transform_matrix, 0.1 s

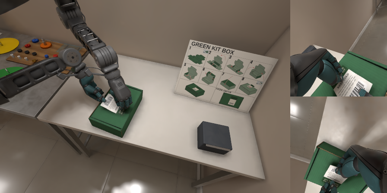R 259 20 908, 90 -25 -36, -34 13 -93, 0, tips 16 48 123, 16 60 124, 6 45 65, -10 42 57. L 337 15 903, -4 -5 -100, -85 53 0, 6, tips 14 -37 124, 21 -58 125, 4 -57 126, -13 -58 122. Base. Camera 501 -321 1455, -9 60 -79, 97 24 7
right matrix: -0.284 -0.335 0.898 0.259 -0.958 0.132 -0.253 0.020 -0.033 -0.933 -0.359 0.908; gripper: 0.000; thumb: 0.016 0.048 0.123; index: 0.016 0.060 0.124; middle: 0.006 0.045 0.065; ring: -0.010 0.042 0.057
left matrix: -0.530 -0.847 -0.037 0.337 -0.845 0.531 -0.054 0.015 0.065 0.003 -0.998 0.903; gripper: 0.006; thumb: 0.014 -0.037 0.124; index: 0.021 -0.058 0.125; middle: 0.004 -0.057 0.126; ring: -0.013 -0.058 0.122
base: 0.000 0.000 0.000

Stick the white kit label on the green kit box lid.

right matrix: -0.289 -0.335 0.897 0.259 -0.957 0.133 -0.259 0.019 -0.033 -0.933 -0.359 0.908; gripper: 0.001; thumb: 0.017 0.049 0.122; index: 0.015 0.058 0.123
left matrix: -0.531 -0.847 -0.037 0.334 -0.845 0.532 -0.054 0.015 0.065 0.002 -0.998 0.896; thumb: 0.015 -0.037 0.124; middle: 0.004 -0.058 0.126
